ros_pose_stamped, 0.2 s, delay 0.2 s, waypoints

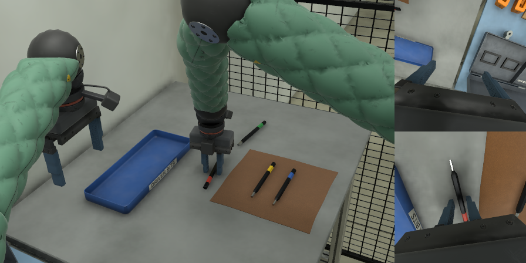R 701 -462 14, 0 0 -100, -100 -9 0, 28. L 803 -71 279, 0 0 -100, 0 100 0, 110. Base. Camera 298 464 766, 37 -77 -53, -91 -41 -4
right_pose: {position: {x: 0.7005, y: -0.4621, z: 0.0140}, orientation: {x: 0.739, y: -0.674, z: 0.001, w: 0.002}}
right_gripper: {position: 0.0282}
left_pose: {position: {x: 0.8031, y: -0.0708, z: 0.2791}, orientation: {x: 0.000, y: -1.000, z: -0.001, w: 0.001}}
left_gripper: {position: 0.1100}
base: {forward: 0.0000, left: 0.0000, turn_left: 0.000}

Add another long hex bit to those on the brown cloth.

right_pose: {position: {x: 0.6998, y: -0.4596, z: 0.0132}, orientation: {x: 0.737, y: -0.675, z: 0.002, w: 0.002}}
right_gripper: {position: 0.0102}
left_pose: {position: {x: 0.8031, y: -0.0703, z: 0.2791}, orientation: {x: 0.000, y: -1.000, z: -0.001, w: 0.000}}
base: {forward: 0.0003, left: 0.0005, turn_left: 0.000}
